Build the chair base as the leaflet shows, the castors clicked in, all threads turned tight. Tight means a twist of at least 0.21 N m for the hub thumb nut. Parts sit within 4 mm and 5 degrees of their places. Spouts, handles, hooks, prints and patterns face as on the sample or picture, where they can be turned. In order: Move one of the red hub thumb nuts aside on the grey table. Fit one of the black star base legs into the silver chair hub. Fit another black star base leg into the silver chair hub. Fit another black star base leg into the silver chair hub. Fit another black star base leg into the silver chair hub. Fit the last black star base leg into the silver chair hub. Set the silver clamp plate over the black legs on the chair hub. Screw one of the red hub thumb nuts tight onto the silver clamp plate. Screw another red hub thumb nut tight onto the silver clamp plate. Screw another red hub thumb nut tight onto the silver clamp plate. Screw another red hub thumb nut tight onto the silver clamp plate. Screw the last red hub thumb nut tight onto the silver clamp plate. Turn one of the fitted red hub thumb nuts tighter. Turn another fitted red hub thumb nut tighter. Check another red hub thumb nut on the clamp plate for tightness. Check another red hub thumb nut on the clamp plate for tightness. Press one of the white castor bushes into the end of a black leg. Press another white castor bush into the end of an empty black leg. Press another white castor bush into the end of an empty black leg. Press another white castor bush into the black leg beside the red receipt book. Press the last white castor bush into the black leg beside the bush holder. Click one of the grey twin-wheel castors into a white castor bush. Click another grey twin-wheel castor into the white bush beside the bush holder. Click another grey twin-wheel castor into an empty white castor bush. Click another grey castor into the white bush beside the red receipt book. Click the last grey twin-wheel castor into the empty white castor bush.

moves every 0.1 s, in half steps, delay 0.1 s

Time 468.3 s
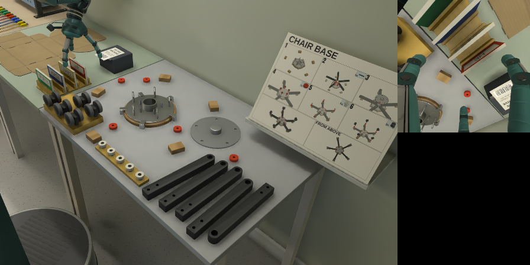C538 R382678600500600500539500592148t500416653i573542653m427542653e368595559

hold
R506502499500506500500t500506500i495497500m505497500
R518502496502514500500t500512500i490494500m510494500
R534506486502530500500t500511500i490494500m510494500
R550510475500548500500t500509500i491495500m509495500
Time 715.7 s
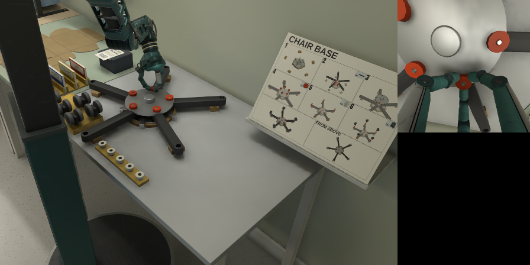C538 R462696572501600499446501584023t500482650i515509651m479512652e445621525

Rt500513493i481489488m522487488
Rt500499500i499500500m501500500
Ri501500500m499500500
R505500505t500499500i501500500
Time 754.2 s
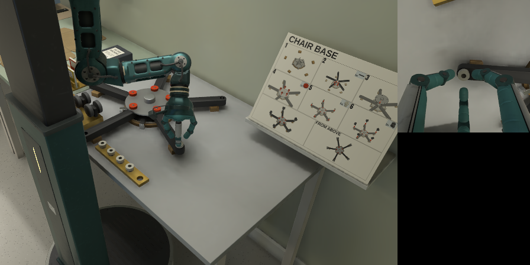C538 R492692488500600500499500600038t500472652i523513653m477513653e427633494

R422492454500530500500t500501500
R420498452500534500500
R425500457500538500500
R434500463498538500500
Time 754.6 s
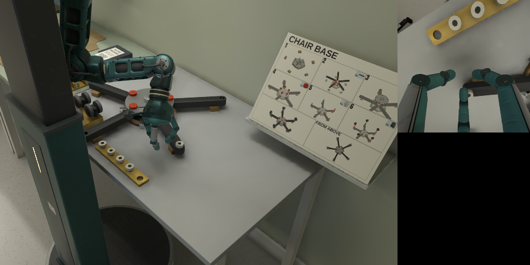C538 R475690479500600501521499598037t500473652i523513652m477513652e415631494

R444502468498538500500
R448502471498538500500
R451500472500538500500
R453502474500536502500
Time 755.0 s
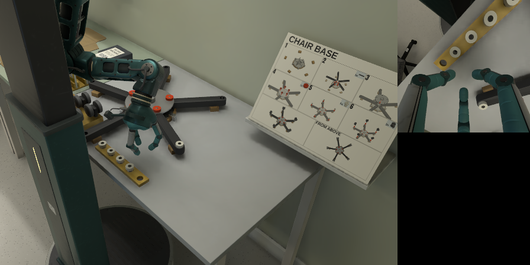C538 R463690472501600500548500588037t500473652i523513652m477513652e407629500

R460514476500534502500
R467526479498530500500
R478534486498518500500
R491534496498508502500
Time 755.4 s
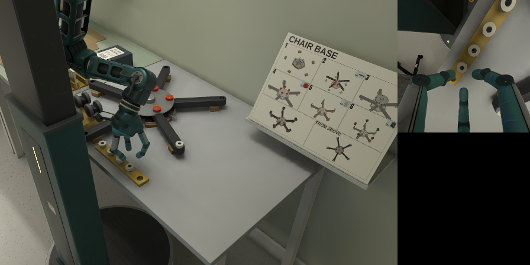C538 R455693467501600500567499574037t500473652i523513652m477513652e407628508

R498522498
R500506500500500500500
R502500500
hold
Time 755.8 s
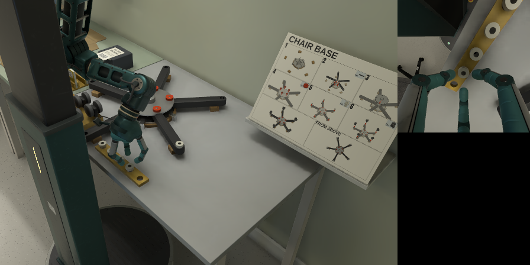C538 R454697467500600500569500573037t500473652i523513652m477513652e408628509

R500502500
R500508500
R502516500
R502528500
R500538500
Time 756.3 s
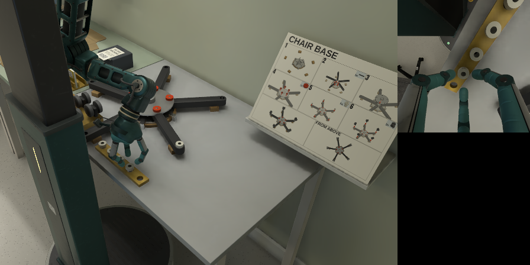C538 R455699467500600500568500573037t500473652i523513652m477513652e409628508

R500534500
R500522500
R500510500
R500504500
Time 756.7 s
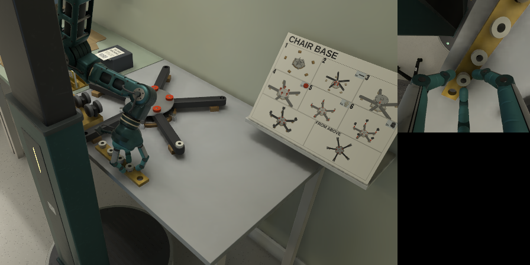C538 R455706467500600500568500573037t500473652i523513652m477513652e410629508

hold
hold
Rt500503500i498499500m502499500
Rt500508500i493496500m507496500
Rt500512500i490494500m510494500
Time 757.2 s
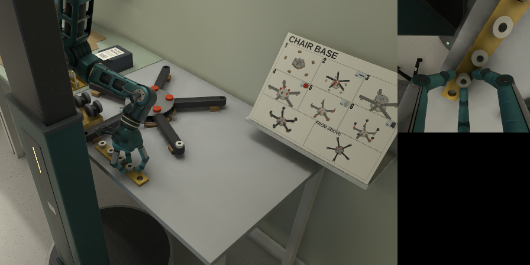C538 R455706467500600500568500573036t500474652i523513652m477513652e410629508

Rt500502499i497498499m503498499
Rt500508496i489494494m510494494
Rt500515492i481489488m518489488
Rt500519491i477487486m522487486
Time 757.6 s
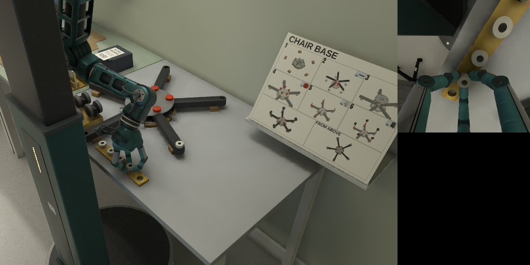C538 R455706467500600500568500573022t500481652i517510652m483510652e410629508

Rt500517491m521488487
Rm520488488
hold
Rt500516492
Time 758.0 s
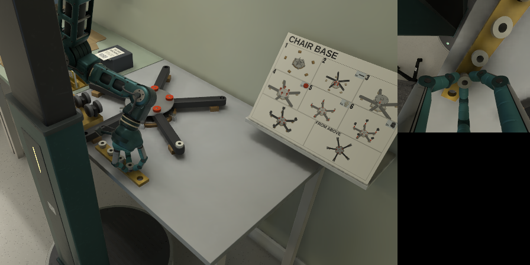C538 R455706467500600500568500573019t500483651i517510652m485509651e410629508

R500498500
R500484500
R500470500
R500456500
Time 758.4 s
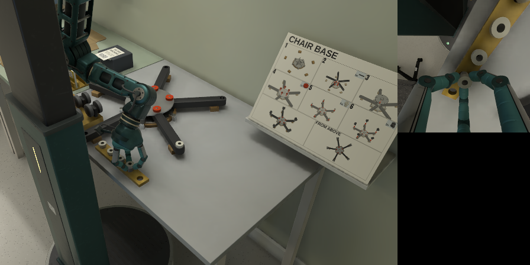C538 R455704467500600500569500573019t500483651i517510652m485509650e410629508

R500442500500498500500
R509426502500492500500
R517418504500486500500i477486486m520489489
R530436508500476500500
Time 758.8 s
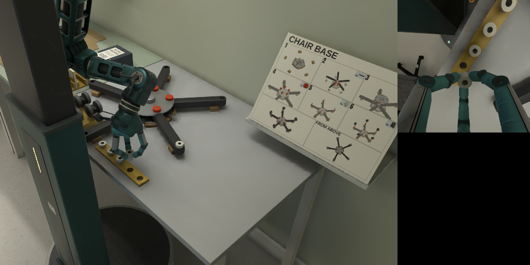C538 R456690467500600500566500575019t500483651i517510652m485509651e408628508

R543462511500468500500
R550484513500462500500
R553496515500462500500
R551500519500462500500
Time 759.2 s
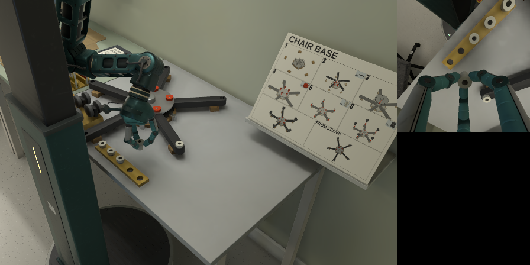C538 R465683470500600500546500589019t500483651i517510652m485509651e409629503

R554500523502462500500
R557500526502462500500
R560500530500462500500i477486485m520490488
R561500535500462498500i477486485m520490488
